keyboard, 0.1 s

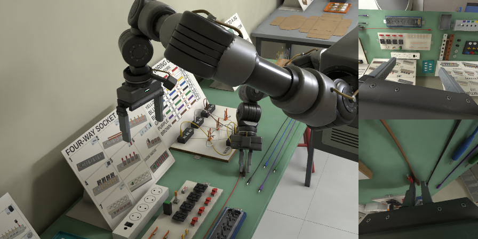R 190 976 1348, -14 76 -63, 98 0 -21, 15. L -117 569 984, 0 100 0, -62 0 -78, 110. Base. Camera 998, -2 49 87, 100 5 0

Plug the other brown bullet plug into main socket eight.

R> d1 f1
